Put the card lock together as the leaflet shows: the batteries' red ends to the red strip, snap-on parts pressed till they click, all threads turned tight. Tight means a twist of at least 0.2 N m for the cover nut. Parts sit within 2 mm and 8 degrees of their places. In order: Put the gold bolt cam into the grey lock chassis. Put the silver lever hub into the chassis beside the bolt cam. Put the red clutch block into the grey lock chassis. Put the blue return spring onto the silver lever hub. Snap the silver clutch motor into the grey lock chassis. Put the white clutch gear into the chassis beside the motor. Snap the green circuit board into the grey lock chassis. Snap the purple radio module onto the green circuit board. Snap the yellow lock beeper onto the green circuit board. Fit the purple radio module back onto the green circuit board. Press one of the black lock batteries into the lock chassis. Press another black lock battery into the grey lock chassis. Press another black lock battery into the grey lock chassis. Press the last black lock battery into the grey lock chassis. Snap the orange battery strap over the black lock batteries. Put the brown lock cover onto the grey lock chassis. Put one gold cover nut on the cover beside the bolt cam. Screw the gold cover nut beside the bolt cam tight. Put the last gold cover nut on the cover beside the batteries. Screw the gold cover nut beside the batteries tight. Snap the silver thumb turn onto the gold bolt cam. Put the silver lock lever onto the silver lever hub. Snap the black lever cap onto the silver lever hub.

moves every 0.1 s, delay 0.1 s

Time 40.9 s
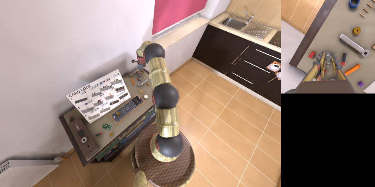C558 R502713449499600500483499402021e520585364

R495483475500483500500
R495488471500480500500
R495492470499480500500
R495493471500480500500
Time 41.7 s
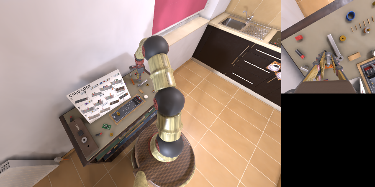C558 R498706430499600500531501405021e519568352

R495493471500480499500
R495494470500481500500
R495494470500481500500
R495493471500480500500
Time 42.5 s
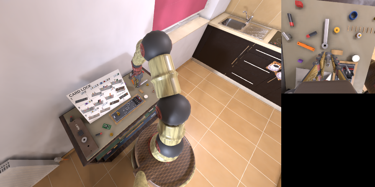C558 R494702406500600500579500439021e517556338

R494494471500480500500
R493494470500480500500
R493494471499480500500
R493494471499481500500
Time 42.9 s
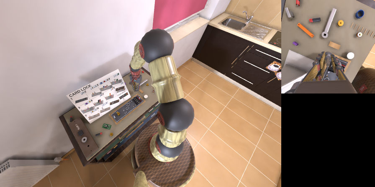C558 R492701395500600501592500461021e516552331

R492495471499481500500
R491495471500480500500
R490495472500480500500
R489495473499480500500
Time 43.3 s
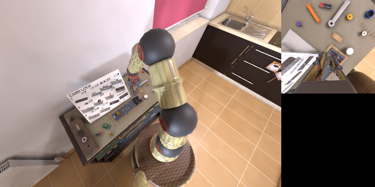C558 R488699383500600501600500491021e515548324

R488496473499480500500
R488497473499480500500
R487497474500480501500
R486497474500480501500
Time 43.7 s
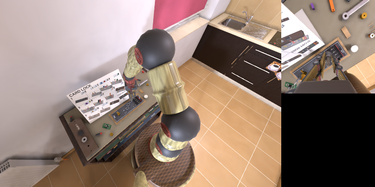C558 R483698372501600500598499519021e514545318

R485497475500481500500
R484497476499481500500
R483498476499480500500
R483499477499480501500
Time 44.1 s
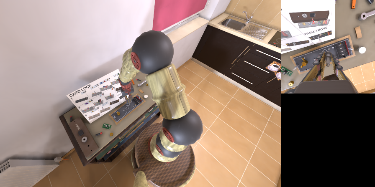C558 R477698362501600500589499545021e511543312

R483500477500480501500
R483502477500480500500
R484506477499480500500
R486511479499480500500
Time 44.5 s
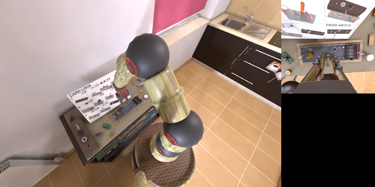C558 R469699353501600501573499569021e508543308

R489516483499481501500
R493517490500486501500
R498515496500493501500
R501509499500497500500
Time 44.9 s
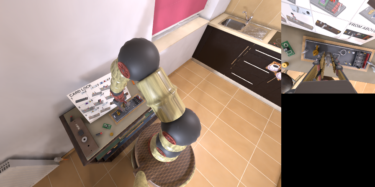C558 R465706347501600500555500584021e503546309

R502503499
hold
hold
hold
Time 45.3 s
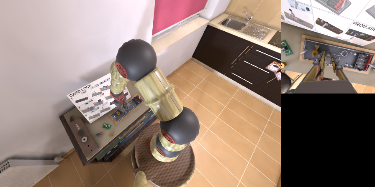C558 R465708347501600500554500584021e501547310

hold
R502498501
hold
hold
hold
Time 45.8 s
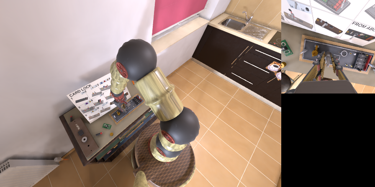C558 R465708347501600500554500584021e501547310

R502499500
R502501500
R502504500
R501505500
R501506500
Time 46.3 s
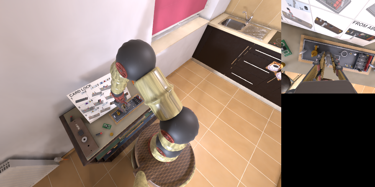C558 R466709347501600500554500584021e501548311

R501506500
hold
R502500499
hold
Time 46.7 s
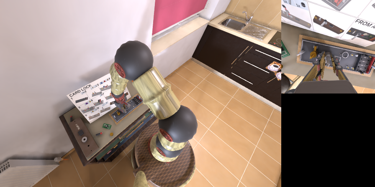C558 R466712347501600500554500584021e499550312

hold
R501498500
R501499500
R501500500
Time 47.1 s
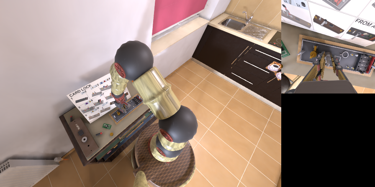C558 R466712347501600500554500584021e499550312

hold
R501500500
hold
hold
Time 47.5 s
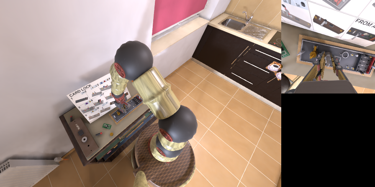C558 R465712348501600500554500584021e499550313

R501500499500500500510
R501500499500500500509
hold
hold
hold
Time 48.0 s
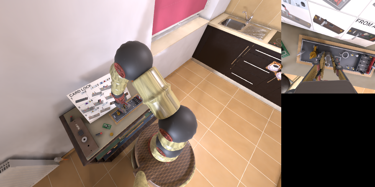C558 R465712348501600500554500584023e499550313

hold
R502492500
R502480500
R503465502
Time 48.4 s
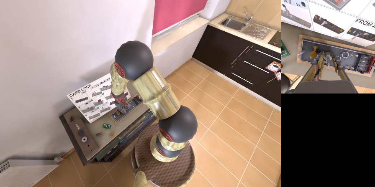C558 R466711347501600500554500584030e500550312

R506453505
R514454516500501500500
R525466529500503500500
R533482540500504500500
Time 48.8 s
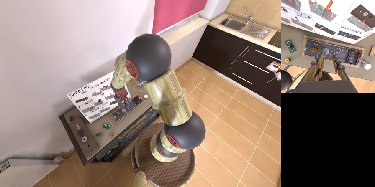C558 R469694352500600500554499584030e508541306

R536493546500504500500
R535499548500504499500
R533502549500504499500
R529502550500504499500
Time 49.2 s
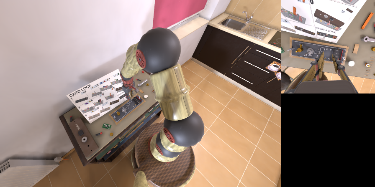C558 R480692368500600500558500581030e515541311

R527503552501504500500
R524504554501504500500
R521505554501504499500
R518506555501504499500
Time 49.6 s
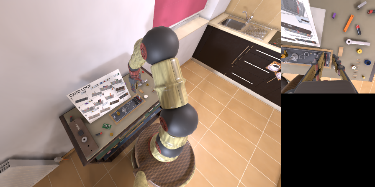C558 R491694391499600499563501577030e517546323

R515507556501504500500
R514507556501504500500
R513507556501504500500
R512507556501504500500
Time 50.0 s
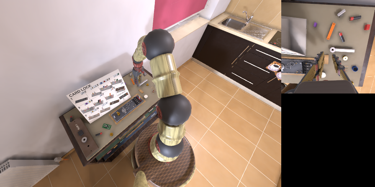C558 R497697413500600499567501574030e519555338

R511508555501504500500
R511507555501504500500
R511507555502504500500
R512507555502504500500
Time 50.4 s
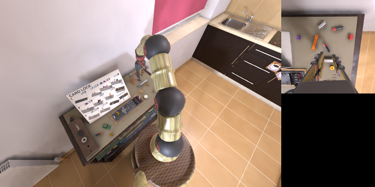C558 R501700436499600498571502570030e520567352

R511508555501504500500
R510509553501504500500
R509513547501504500500
R507514536
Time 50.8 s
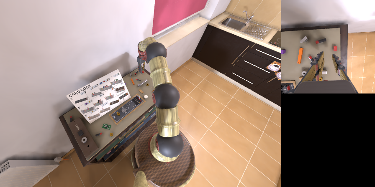C558 R505704458499600499575502566030e522584365

R504515521502502500500
R502510509
hold
R500499499
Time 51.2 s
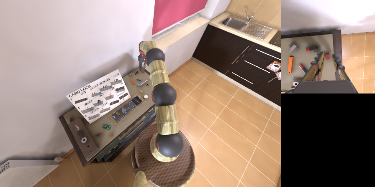C558 R507710466499600499577501564030e523596371

hold
hold
hold
hold
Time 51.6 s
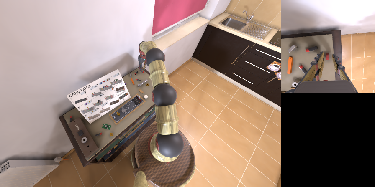C558 R507710467499600500577501564030e523596372

R499498497
R498497497
R498497497
hold
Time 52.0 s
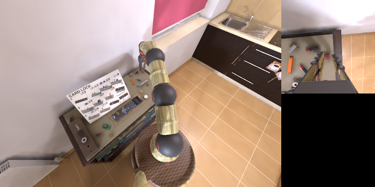C558 R506710466499600500577501564030e523596371

hold
hold
R500502498500501499500
R500506498
R499508498
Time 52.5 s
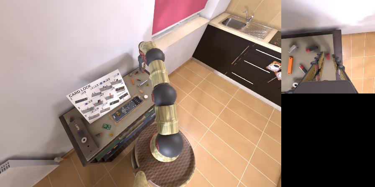C558 R506711466500600500577500563030e522596371

R500507499500500500500
R500505499
R500504498
hold
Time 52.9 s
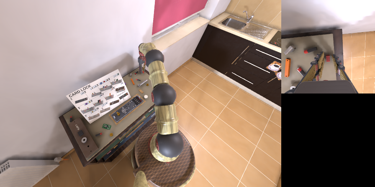C558 R506715466500600500577500563030e522599372

hold
hold
R500498499500500500477
hold
hold
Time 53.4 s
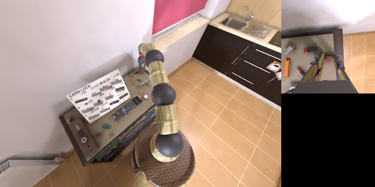C558 R506715466500600500577500563030e522599372

hold
hold
hold
hold
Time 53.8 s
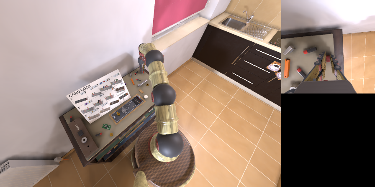C558 R506715466500600500577500563014e522599372

hold
hold
hold
hold
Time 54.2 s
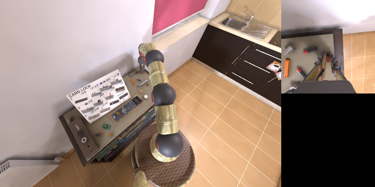C558 R506715466500600500577500563013e522599372

hold
R499490492500502500500
R497483484500505500500
R494480470500511500500
R491485456500516500500
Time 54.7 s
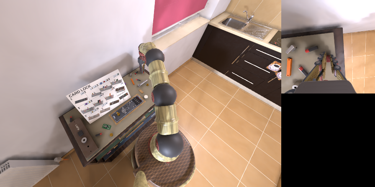C558 R506714464500600499579500562013e522595370

R489491448500519500500
R489493447499519500500
R490494448499519500500
R490495448499519500500
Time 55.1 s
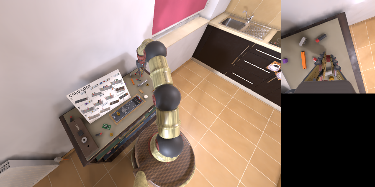C558 R503709448500600501590500543013e520578360

R490495447499519500500
R490494447499519500500
R490494447499519500500
R490494448499519500500
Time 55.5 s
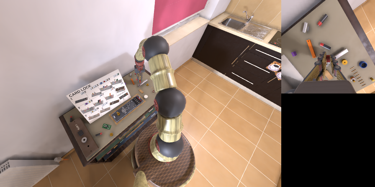C558 R499707424500600500599500514013e519566349

R490495448499519500500
R489494448499519501500
R488495447499519501500
R488495447499519500500
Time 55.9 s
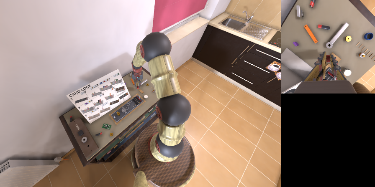C558 R495705404500600500599500487013e517557337

R486495448499519500500
R485495450499520500500
R482496450499520500500
R480497451499519501500
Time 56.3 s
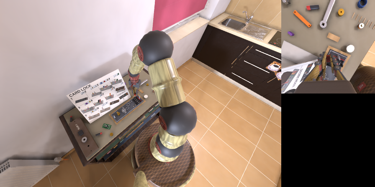C558 R489704383500600500592500461013e515550325

R476498453499519501500
R474499455499519501500
R474504459499518500500
R478509465499516501500
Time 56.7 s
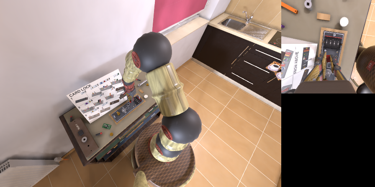C558 R481703366500600500580500440013e511546315

R486513478499510501500
R494513491500505501500
R499508499
R501503500
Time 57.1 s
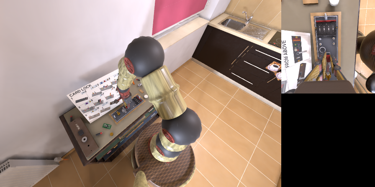C558 R474708354500600500567500426013e506548314

hold
hold
hold
hold
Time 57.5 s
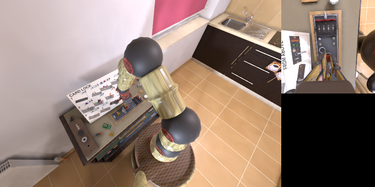C558 R474709354500600500567500426013e506548314

hold
hold
R502499501
R503499501
hold
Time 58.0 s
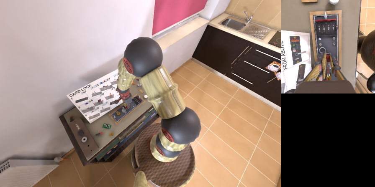C558 R474709354500600500567500426013e506548314

hold
hold
R501501500
R501503500
R501503500500501500500
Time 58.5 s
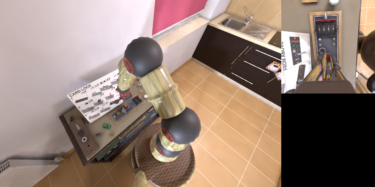C558 R474710355500600500567500426013e506549315

R501501499
hold
R502499499
hold
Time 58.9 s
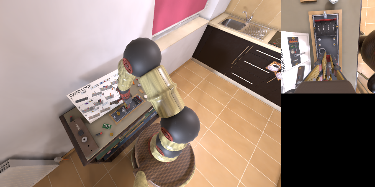C558 R474711354500600500566500425013e505549315

hold
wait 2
R501499500
R501500500
R501501500
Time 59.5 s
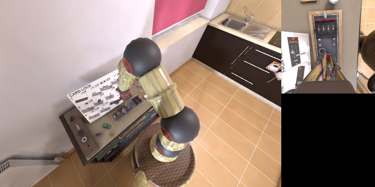C558 R474711355500600500566500425013e505549315

R502503499
R502504499
R502504499
hold
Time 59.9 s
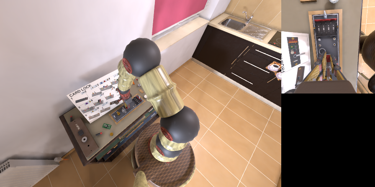C558 R474712355499600500566501425013e504550316

hold
R502500499
R502496499
R502495499
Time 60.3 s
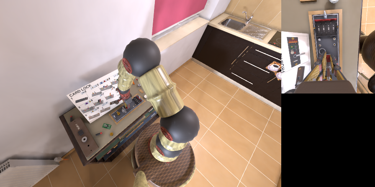C558 R474712355500600500566500425013e505550316

hold
R502499498
R501501499
R501504499
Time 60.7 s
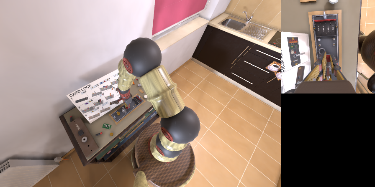C558 R474711354500600500566500425013e505549315

R501505500
hold
hold
hold
R501500499500499500510
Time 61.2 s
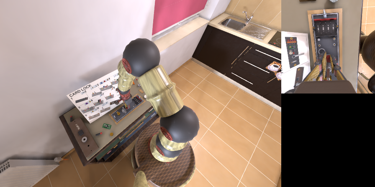C558 R474713355500600500566500425013e504550316

R501500499500499500506
hold
hold
hold
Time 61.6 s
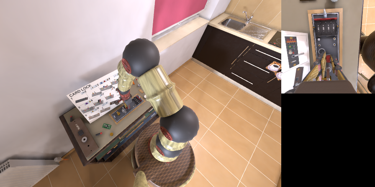C558 R474713354500600500567500426018e504551316

hold
R502496500
R502491500
R501489500
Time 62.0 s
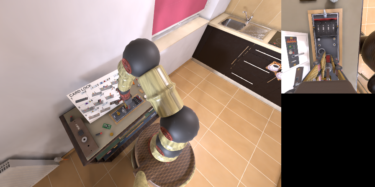C558 R474712354500600500567500426019e504550316

hold
hold
R501498500
hold
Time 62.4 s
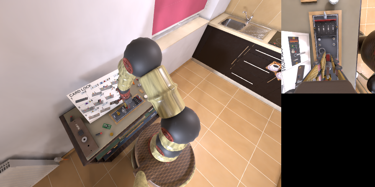C558 R474710354500600500567500426019e505549315

hold
hold
R505489503500500500528
R511480509
R523477522
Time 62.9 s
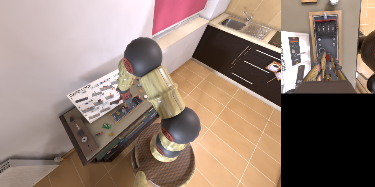C558 R475709355500600500567500426019e506548314

R535483532
R542490539
R543495540
R544499540
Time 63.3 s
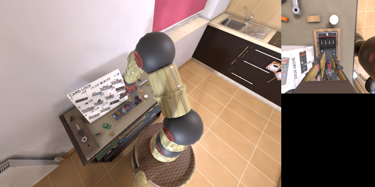C558 R486702367499600500567500426026e514545316

R544499539
R544500539
R544499540
R544499540
